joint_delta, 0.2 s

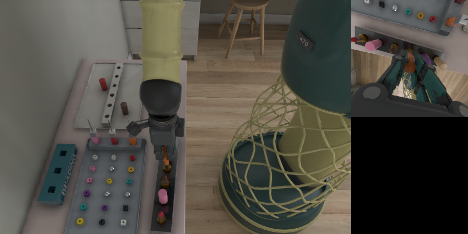R joints 131 -4 33 111 -45 -32 91, 612 72 146, -1 0 -100, -42 -91 1, 19. Torso joints 672. Camera 716 446 796, -20 -57 -79, -94 34 0

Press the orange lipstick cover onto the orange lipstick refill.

R500500499501500501500481
